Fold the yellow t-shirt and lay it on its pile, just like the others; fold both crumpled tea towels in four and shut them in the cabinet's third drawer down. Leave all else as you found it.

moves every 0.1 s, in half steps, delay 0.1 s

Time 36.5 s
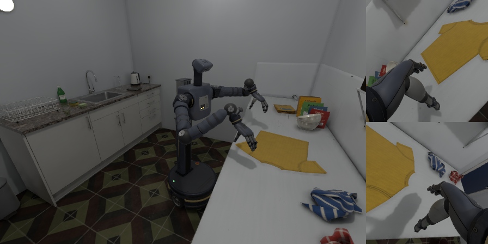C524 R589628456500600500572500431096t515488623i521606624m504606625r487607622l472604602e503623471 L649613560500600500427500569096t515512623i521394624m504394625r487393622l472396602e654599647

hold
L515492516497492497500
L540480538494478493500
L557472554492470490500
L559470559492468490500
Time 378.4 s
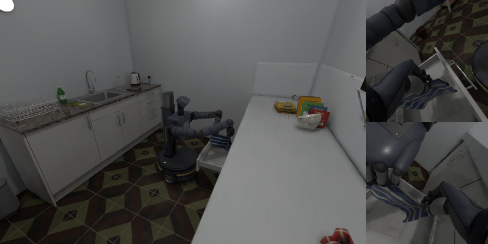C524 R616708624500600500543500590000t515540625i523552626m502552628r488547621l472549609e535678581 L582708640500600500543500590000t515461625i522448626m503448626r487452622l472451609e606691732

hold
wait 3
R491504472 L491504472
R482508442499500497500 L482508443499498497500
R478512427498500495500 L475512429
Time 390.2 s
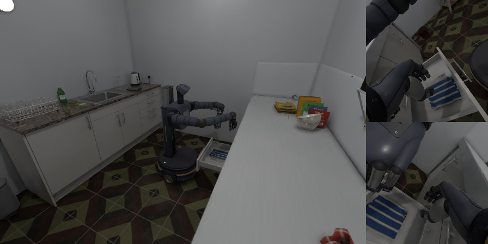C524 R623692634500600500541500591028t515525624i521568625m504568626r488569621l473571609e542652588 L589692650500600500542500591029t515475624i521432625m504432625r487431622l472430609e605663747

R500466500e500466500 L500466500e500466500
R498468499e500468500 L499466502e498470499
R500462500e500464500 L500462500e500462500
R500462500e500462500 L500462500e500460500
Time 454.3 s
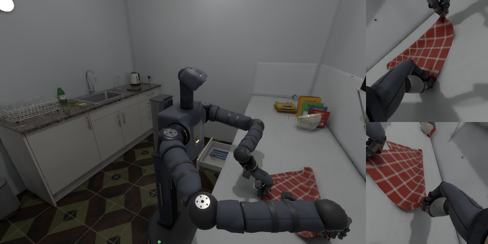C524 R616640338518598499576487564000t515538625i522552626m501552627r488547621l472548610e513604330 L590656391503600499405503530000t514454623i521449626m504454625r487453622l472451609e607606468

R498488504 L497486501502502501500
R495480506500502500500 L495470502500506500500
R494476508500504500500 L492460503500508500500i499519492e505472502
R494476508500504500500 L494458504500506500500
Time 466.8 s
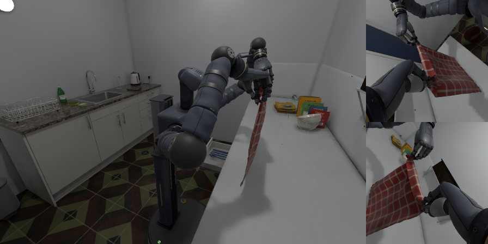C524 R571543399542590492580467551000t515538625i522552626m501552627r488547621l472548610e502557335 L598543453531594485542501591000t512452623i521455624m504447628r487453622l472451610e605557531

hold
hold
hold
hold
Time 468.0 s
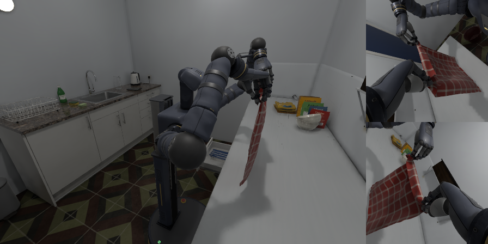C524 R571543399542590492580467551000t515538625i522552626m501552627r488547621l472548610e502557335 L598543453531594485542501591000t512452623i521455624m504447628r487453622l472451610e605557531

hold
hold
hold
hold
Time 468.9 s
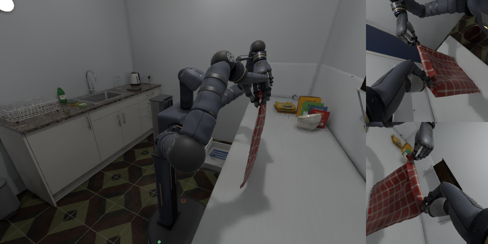C524 R571548399542590492580467551000t515538625i521552626m502552627r488547621l472548610e501560334 L598548453531594485542501591000t512451623i522455624m501447628r487453622l472451610e606560533

R502538501 L501538498t506477489i497512494
R504536500 L502534496t506478489
R514526493i493487494m503488494 L512526492i497511494e502512510
R523518488t505522490 L523518488t504479490
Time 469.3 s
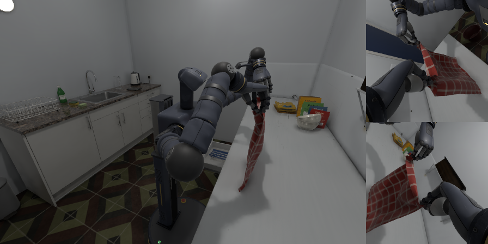C524 R573556399542590492580467551000t513546623i526548625m503548626r488547621l472548610e500564332 L600556452531594485542501591000t514451623i522454624m505446628r487453622l472451610e607564535

R528514486 L528514486
R531512485 L531512485i498512495
R531510485t506520491i495487494 L531510485t505481491m499515492
R529512484e503506499 L529512484
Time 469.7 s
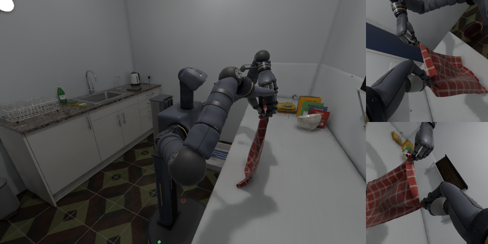C524 R579558396542591492580468551000t511547623i523549625m505551627r488547621l472548610e502566331 L606558449530594485542501591000t511450623i520453624m504445629r487453622l472451610e608566533

R533520484i496486494 L534520482
R539526480t508520491 L539528480
R543532478499500502500 L542532479m504514493
R543532478 L543532478
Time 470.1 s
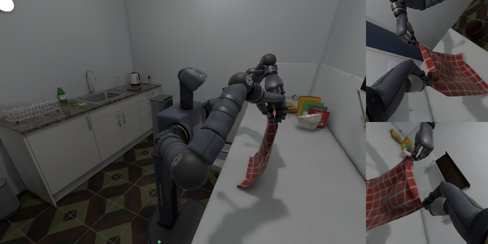C524 R586563392542591492580468551000t509547622i520550626m505553628r488547621l472548610e503568331 L613563445531594485542501591000t510450622i519454624m501446628r487453622l472451610e610568532

R542532479499502502500 L542532479
R542530479 L542530479e506512492
R542530479499500502500 L540530479
R542532479 L542530479
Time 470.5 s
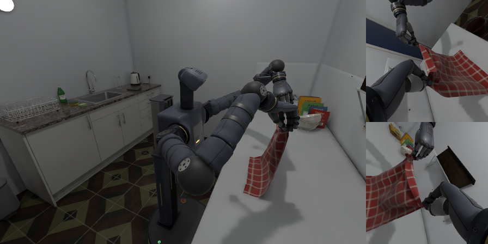C524 R596571387540591491581470550000t509547622i520550626m505553628r488547621l472548610e508573330 L623571440530594485542501591000t511450622i519454624m503445629r487453622l472451610e612573529

R542532479499500502500 L542532479
R542532479 L542532479501500503500
R542530479e514512502 L542530479
R540530479499502502500e514512502 L542530479
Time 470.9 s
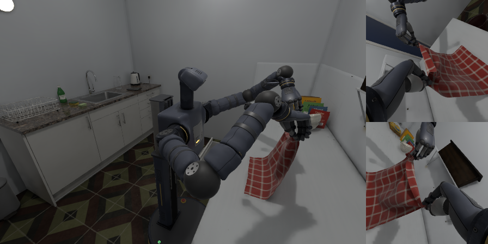C524 R606578382539592491581471551000t509547622i520550626m505553628r488547621l472548610e512577331 L633578435529595486542501591000t511450622i519454624m503445629r487453622l472451610e614576525

R540530479e518514504 L540530479
R542532479e520514505 L542532479
R543530478500500500500e519510506 L542532479
R542532479499500502500 L540530479
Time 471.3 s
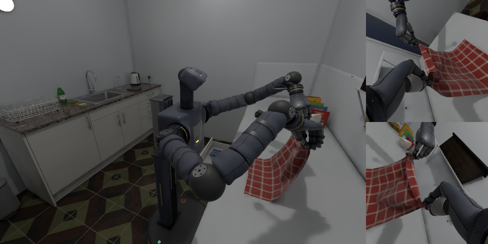C524 R615584378537592491582472550000t509547622i520550626m505553628r488547621l472548610e516579332 L642584431529595485542501591000t511450622i519454624m503445629r487453622l472451610e615579520

R542530479 L542530479
R542530479 L542530479
R542532479499500502500 L542532479
R542530479 L541532477502500501500e502504470
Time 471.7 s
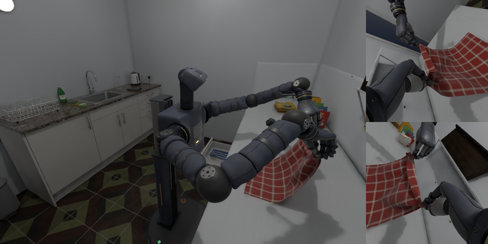C524 R623590374536593491582473550000t509547622i520550626m505553628r488547621l472548610e520582333 L650590427529595485542501591000t511450622i519454624m503445629r487453622l472451610e616581516

R542532479499502502500 L542530479
R540530479 L542528479
R542530479 L540532479
R542530479499500502500 L542532479
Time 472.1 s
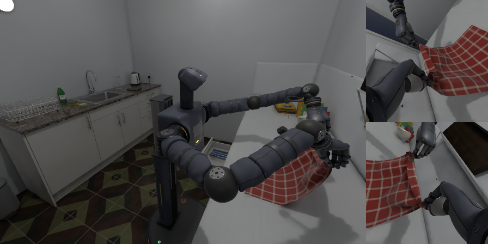C524 R633598369535593490583474550000t509547622i520550626m505553628r488547621l472548610e527586336 L660598421528595486542501591000t511450622i519454624m503445629r487453622l472451610e617583506

R542532479 L542530479
R539528480 L539528480499500502500
R524516487 L524518487
R506506496
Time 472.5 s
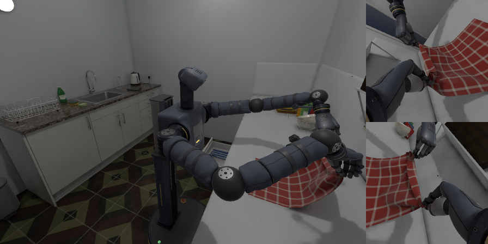C524 R641604365534594490583475550000t509547622i520550626m505553628r488547621l472548610e531588339 L668604418527595486542501591000t511450622i519454624m503445629r487453622l472451610e617584499

hold
hold
hold
hold
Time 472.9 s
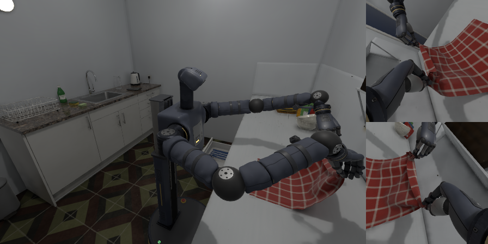C524 R641604365534593490583475550000t509547622i520550626m505553628r488547621l472548610e532588340 L668604418528595486542501591000t511450622i519454624m503445629r487453622l472451610e616584497

R501500498
R501498498
hold
hold
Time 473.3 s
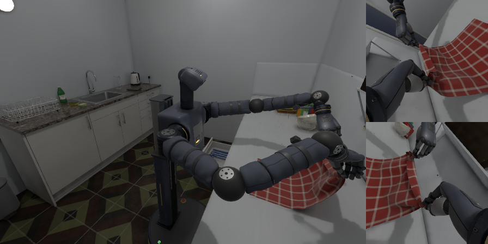C524 R641604364534593490583475550000t509547622i520550626m505553628r488547621l472548610e532588340 L668604417528595486542501591000t511450622i519454624m503445629r487453622l472451610e616584497

hold
hold
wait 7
R482512516502506510500 L484512517505502504500
R465524535503512517500e490488493 L468524532507504510500
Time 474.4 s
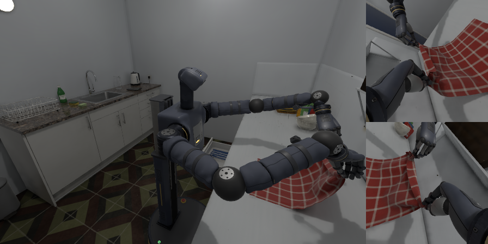C524 R641604365533594490584476549000t509547622i520550626m505553628r488547621l472548610e532588340 L668604418527595486542501591000t511450622i519454624m503445629r487453622l472451610e616584497

R457528542504514520500e488488492 L461530537508506512500
R456528539504512520500e490494493 L461528537508506512500
R454530534504508515500e484498491 L458530534506504511500
R454530530506502511500 L456530529505502509500e500518548
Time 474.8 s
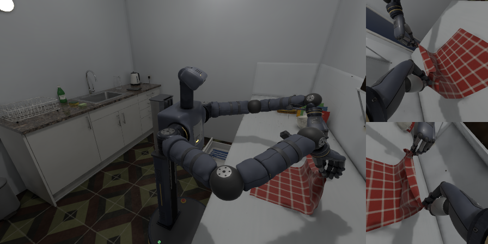C524 R630611374518598491591487540000t509547622i520551626m505553628r488547621l472548610e529586338 L658611427518598491546500589000t511450622i519454624m503445629r487453622l472451610e617590509

R452532529505500509500 L456532529505502509500
R451530531505500509500 L457528527505500509500
R457532527503500508500 L461532524505500509500
R464530521504500506500 L467532520503500508500
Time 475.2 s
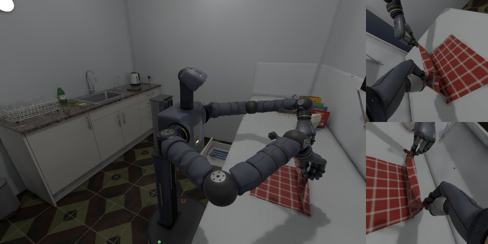C524 R620618380512599494591491540000t509547622i520551626m505553628r488547621l472548610e524589335 L648618432512599494546499589000t511450622i519454624m503445629r487453622l472451610e617594518

R468532518504500506500 L469530519504500506500
R467530520504500506500 L469530519504500506500
R467530520502500505500 L468530518502500505500
R467530520501498507500 L467532520501500507500
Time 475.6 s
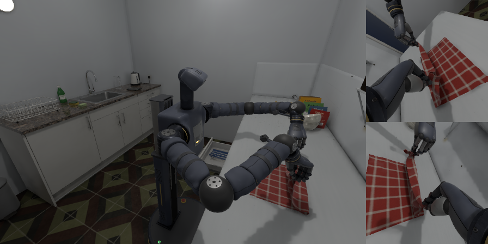C524 R612625385508600496592494539000t509547622i520550626m505553628r488547621l472548610e521592333 L642625437508600496546500589000t511450622i519454624m503445629r487453622l472451610e616598525

R466534522503498508500 L467534520503500508500
R464540521505500509500 L465540519505500509500e492512527
R462544520505500509500 L463542519505500509500e491510529
R461544520505500509500e484512493 L462542520505500509500
